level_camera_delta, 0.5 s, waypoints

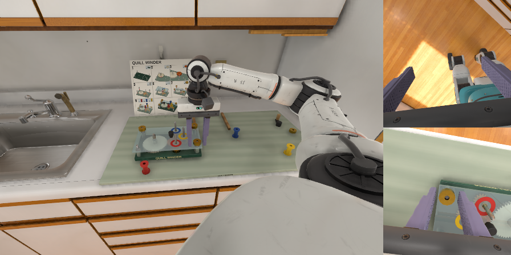R 20 372 441, 0 100 0, -100 0 -10, 42. L -314 207 -83, 0 100 0, 62 0 78, 128. Base. Head -51 35. Camera 450, 0 57 82, 100 0 0

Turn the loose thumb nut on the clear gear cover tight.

R501499500500421500500 L500500500
